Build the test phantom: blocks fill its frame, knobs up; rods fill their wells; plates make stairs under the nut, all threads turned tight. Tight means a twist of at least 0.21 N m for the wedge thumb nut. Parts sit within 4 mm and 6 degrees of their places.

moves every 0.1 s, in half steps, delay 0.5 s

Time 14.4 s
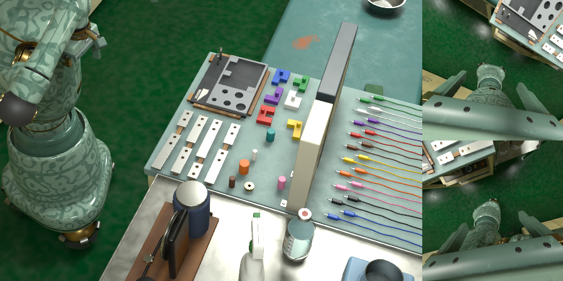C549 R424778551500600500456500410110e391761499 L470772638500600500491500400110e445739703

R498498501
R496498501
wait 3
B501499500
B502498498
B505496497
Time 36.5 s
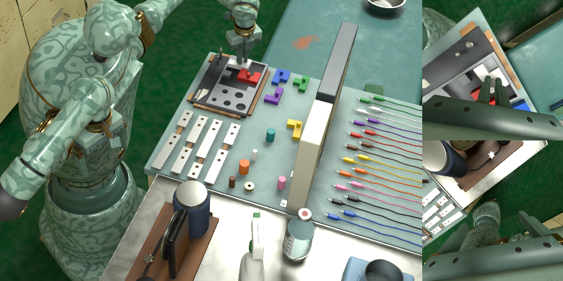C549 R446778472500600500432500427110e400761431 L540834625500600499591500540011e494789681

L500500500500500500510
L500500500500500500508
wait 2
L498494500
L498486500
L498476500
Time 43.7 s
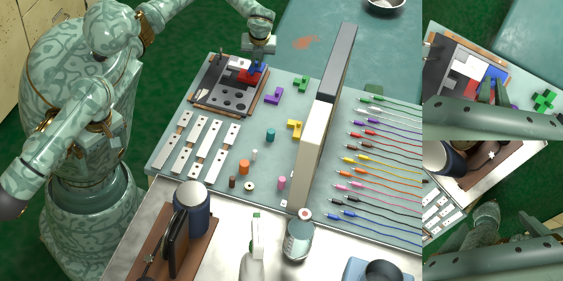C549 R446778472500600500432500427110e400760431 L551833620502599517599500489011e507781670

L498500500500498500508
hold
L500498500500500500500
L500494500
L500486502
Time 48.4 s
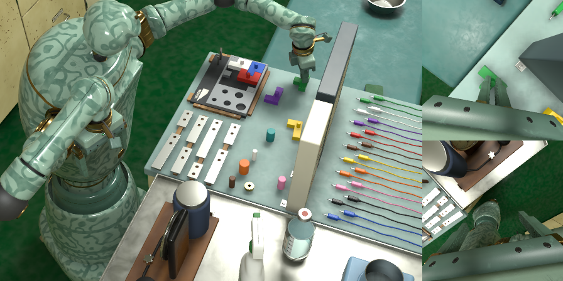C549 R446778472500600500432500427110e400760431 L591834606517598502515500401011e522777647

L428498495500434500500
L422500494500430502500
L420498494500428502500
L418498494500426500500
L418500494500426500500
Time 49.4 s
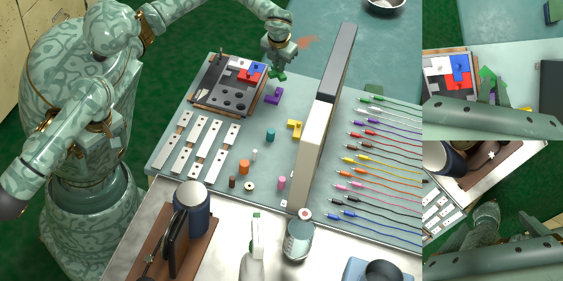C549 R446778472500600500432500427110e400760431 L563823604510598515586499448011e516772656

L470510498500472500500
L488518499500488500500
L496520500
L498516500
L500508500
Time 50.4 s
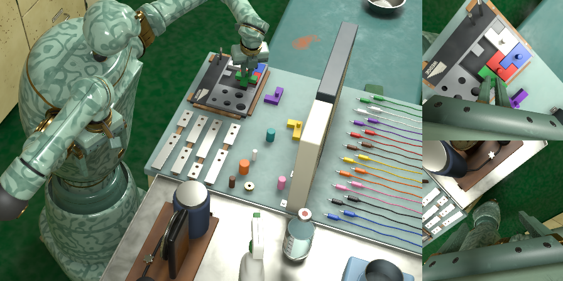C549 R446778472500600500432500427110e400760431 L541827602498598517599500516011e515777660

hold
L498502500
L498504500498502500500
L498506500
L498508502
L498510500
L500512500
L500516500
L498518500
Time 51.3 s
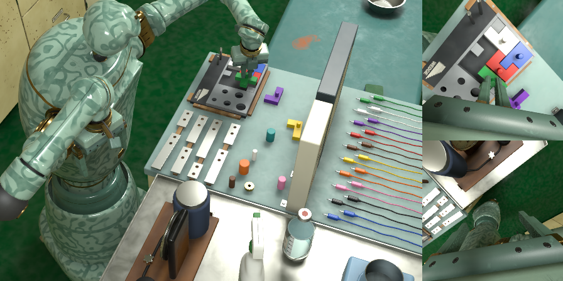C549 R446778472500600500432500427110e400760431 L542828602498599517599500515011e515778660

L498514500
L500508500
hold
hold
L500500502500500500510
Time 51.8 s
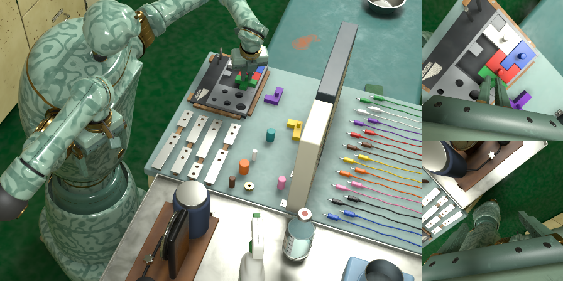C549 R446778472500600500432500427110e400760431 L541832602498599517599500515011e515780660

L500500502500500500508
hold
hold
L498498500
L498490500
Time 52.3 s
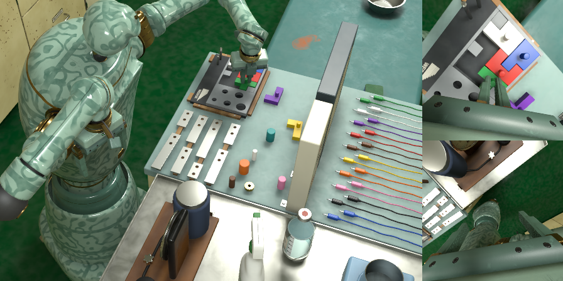C549 R446778472500600500432500427110e400760431 L541834602498599517599500515011e515780660

L500480500
L502470498500502500500
L508466495498508500511
L531476482494520500500
L558490470488534499500
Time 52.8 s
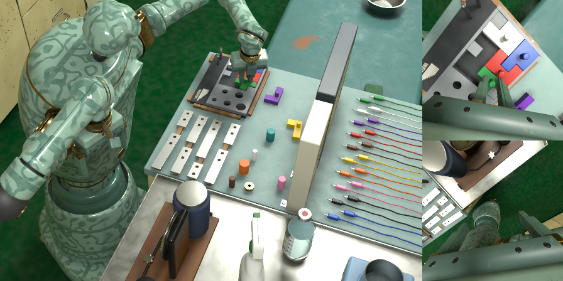C549 R446778472500600500432500427110e400760431 L541834602498599517599500515019e515780660

L581498458484548501500
L592500453482556503500
L577508459484548501500
L556514470488534501500
L529518484494518500500
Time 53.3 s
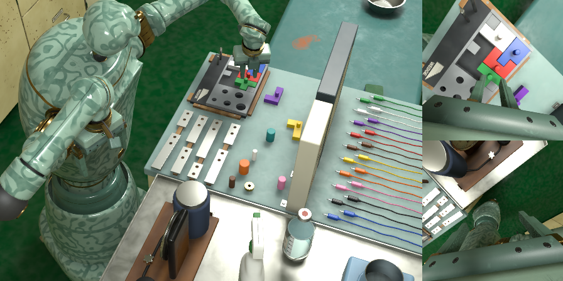C549 R446777472500600500432500427110e400760431 L546827599499599514600500504030e517777657

L510516495
L502510498498502500500
L500502500
hold
hold
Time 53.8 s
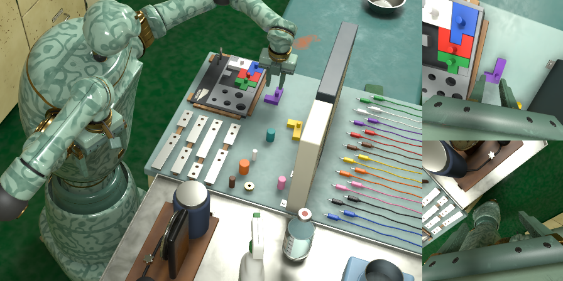C549 R446778472500600500432500427110e400760431 L566829589500600501594501465030e522778647

hold
L500508502500500498500
L500516502
L498522500
L498522500
L500518500
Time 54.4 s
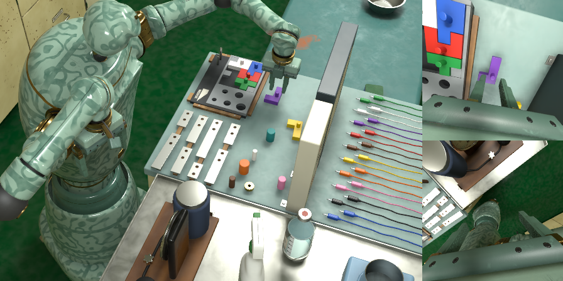C549 R446778472500600500432500427110e400760431 L566831589500600500593500464030e522779647

L500512500
hold
L500500500500500500470
hold
hold
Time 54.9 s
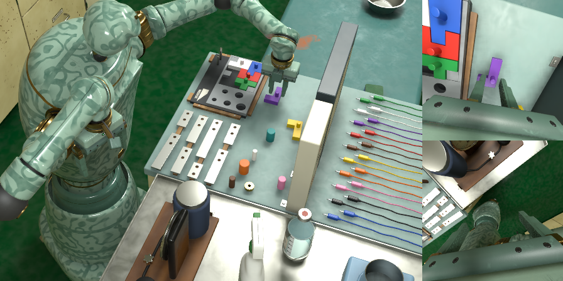C549 R446778472500600500432500427110e400760431 L566836589500600500593499464030e523782648

hold
hold
L498490502
L498478502
L498454500
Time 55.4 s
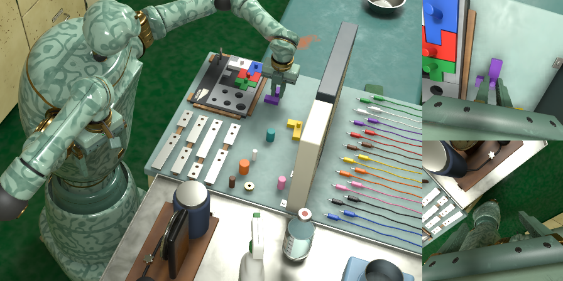C549 R446778472500600500432500427110e400760431 L566837589500600500593500464011e523782647

L496434500
L490436503500508500500
L479452507500520500500
L463474511500540500500
L449490516500558500500
L440496522500568500500
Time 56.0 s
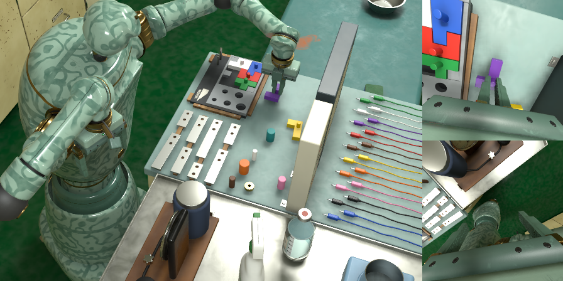C549 R446778472500600500432500427110e400760431 L566830589500600500593499464010e522778647

L434498521502572500500
L432500521502574502500
L432500521502574502500
L432500521500576502500
L432500521500574502500
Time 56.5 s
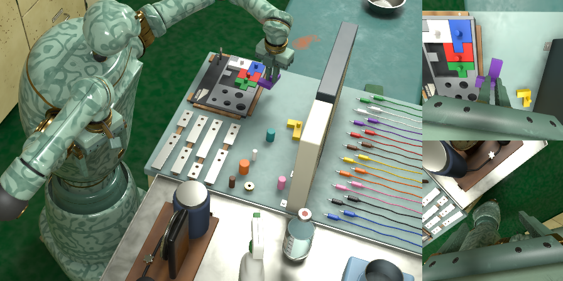C549 R446778472500600500432500427110e400760431 L558822592501600499575499434010e517774655

L432502521500572502500
L436504521500570500500
L451516516502556500500
L467528512502538502500
L482530505500520502500
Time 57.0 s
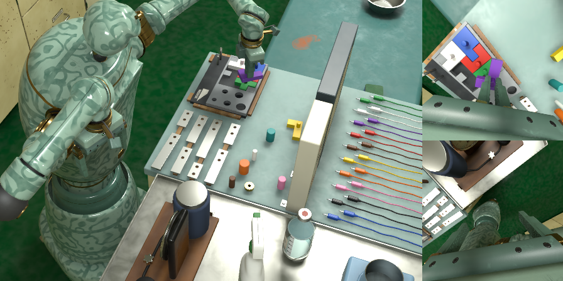C549 R446778472500600500432500427110e400760431 L540821597501600499515499401010e510775665

L492520501
L498508502
L500502500500500500500
hold
hold
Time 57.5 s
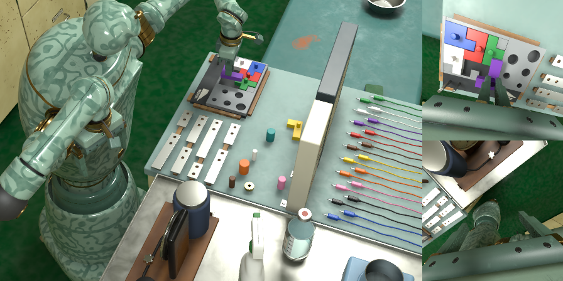C549 R446778472500600500432500427110e400760431 L526826602500600500465500406010e505779671

hold
hold
hold
L500500500
L500502500
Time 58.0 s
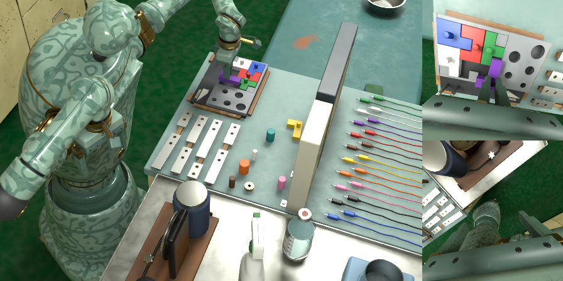C549 R446778472500600500432500427110e400760431 L526828602500600499464499407010e505779671

L498506500
L498508500
L500510500
L500512500
L498516500
L498516500
L500512500
L500508500
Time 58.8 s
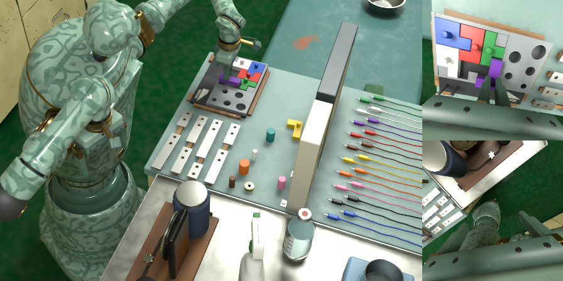C549 R446778472500600500432500427110e400760431 L526829601500600499464499407010e505780671

L500504500
hold
hold
L498500500500500500510
L498500500500500500508
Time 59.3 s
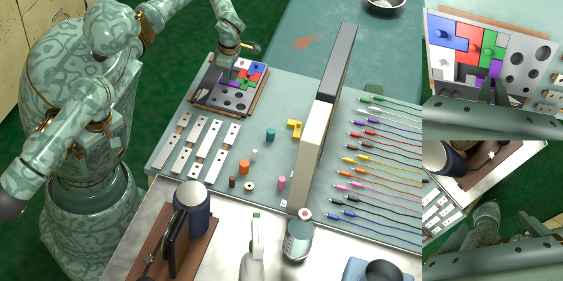C549 R446778472500600500432500427110e400760431 L526833601500600499464499407010e505781671

hold
L500498502
Re500500502 L500496502e498490500
L500490500
L500480498
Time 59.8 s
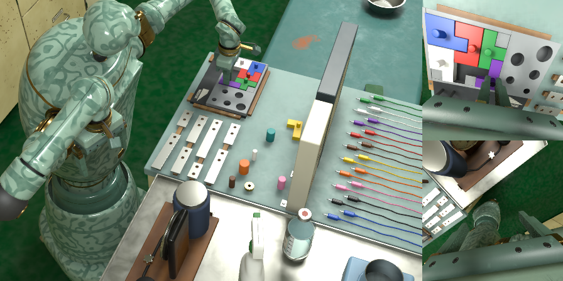C549 R446778472500600500432500427110e400760431 L526834601500600499464499407019e505781671

L500464498
L506454494500498498511
L526464478498496494500
L547482459497494492500
L570494441497490488500
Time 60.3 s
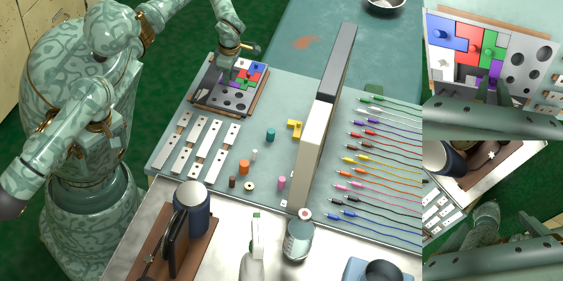C549 R446778472500600500432500427110e400760432 L526833601500600499464499407018e505779671

L587498428495488484500
L594498421495488482500
L596498419495486482500
L596500419495486482500
L596500419495488482500
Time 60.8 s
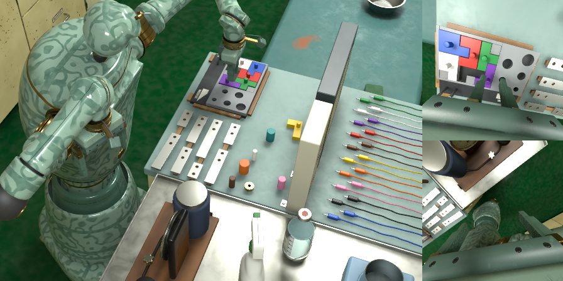C549 R446778472500600500432500427110e400760432 L534825595504600498467499406029e511774663

L596500421495488480500
L592502424495486480500
L577512435497488484500
L558522450497492488500
L536522471499496490500
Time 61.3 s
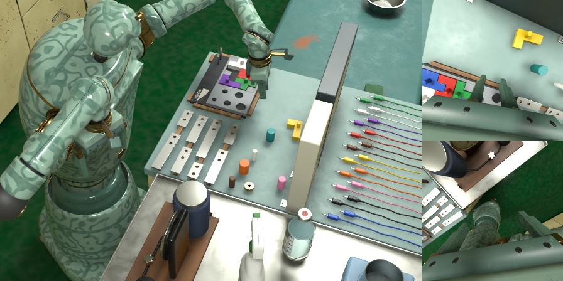C549 R446778472500600500432500427110e400760432 L559825573520598496479500402029e523772641

L517516487498498494500
L504508498
hold
hold
hold
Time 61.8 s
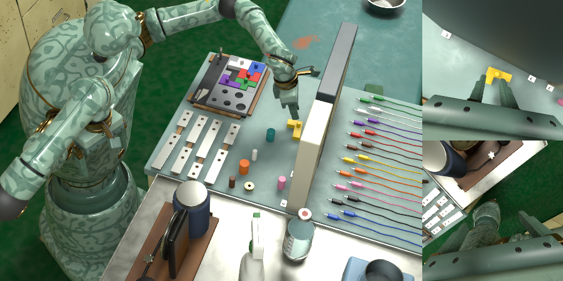C549 R446778472500600500432500427110e400760432 L580828556532595497489500401029e528775622

hold
L500508500
L500518498
L500524498500502500500
L500524500
L500518502
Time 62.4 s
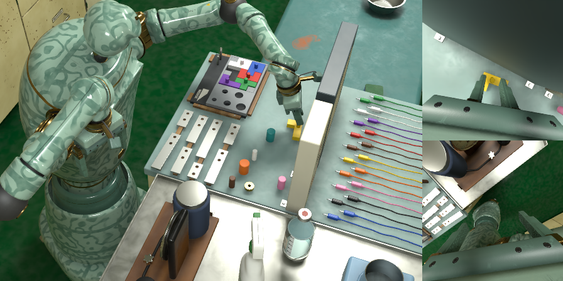C549 R446778472500600500432500427110e400760432 L581830555534594496489500401029e529775622

L500514500
hold
L500502500500500498470
hold
L498498502
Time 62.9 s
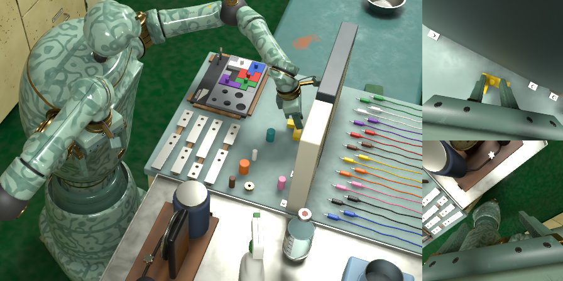C549 R446778472500600500432500427110e400761432 L581835555534594496489500401029e529778622

hold
hold
L500490500
L500478500
L498458500
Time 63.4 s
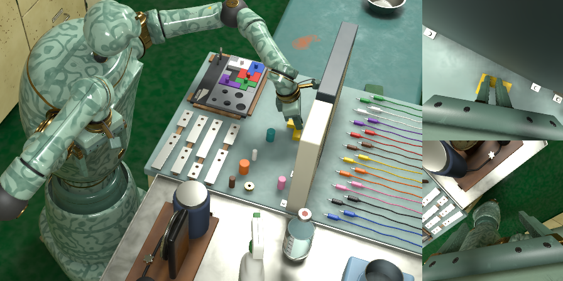C549 R446778472500600500432500427110e400760432 L581837555535594496489500401011e529779622

L496442502
L496444504
L493460508
L480480525
L465492546500502502500
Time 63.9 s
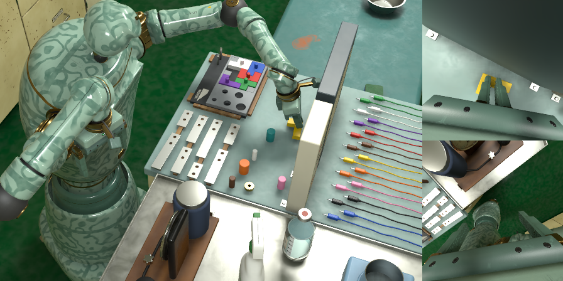C549 R446778472500600500432500427110e400761432 L581834555535594496489500401011e529777622

L447498568500504502500
L432500585500504500500
L425500595500504500500
L423500597500506502500
L421500598
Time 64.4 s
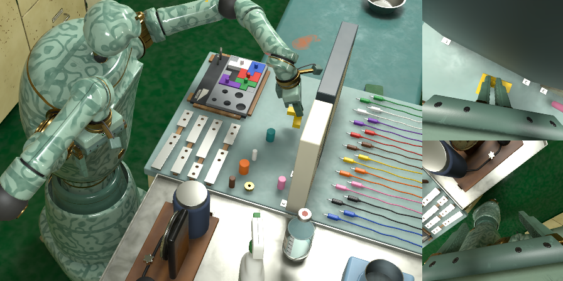C549 R446778472500600500432500427110e400761432 L578824559535594496488500401011e527771629

L423500597502504502500
L423500597502506502500
L423500597502506502500
L427500591500504502500
L434502577500504502500
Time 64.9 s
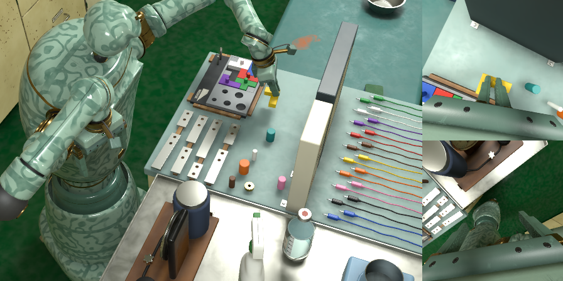C549 R446778472500600500432500427110e400761432 L560823582535593493484499401011e515774658

L452508557
L473516534
L489518515
L496514504
L498508500
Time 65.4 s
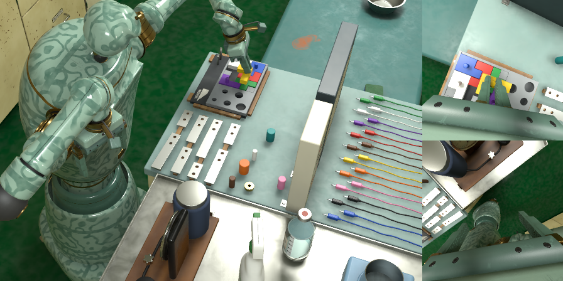C549 R446778472500600500432500427110e400761432 L540823608534594492479499402011e494786681

hold
hold
L500498502
hold
hold
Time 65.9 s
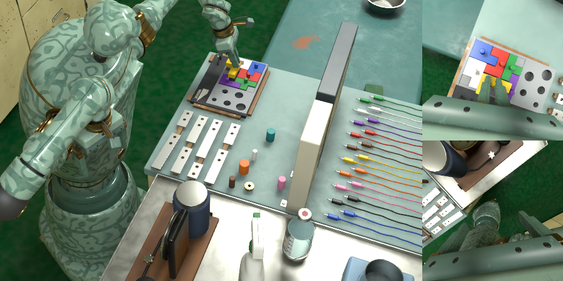C549 R446778472500600500432500427110e400761432 L534827614534594492478499402011e489790684

hold
L500500500502500500500
L502504500
L502506500
L500508500
L500512500
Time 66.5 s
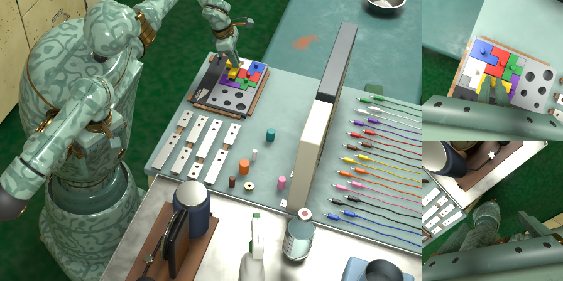C549 R446778472500600500432500427110e400760432 L534827614534594492478499402011e489790684

L500516500
L500516500
L498518500
L498514500
L500508500
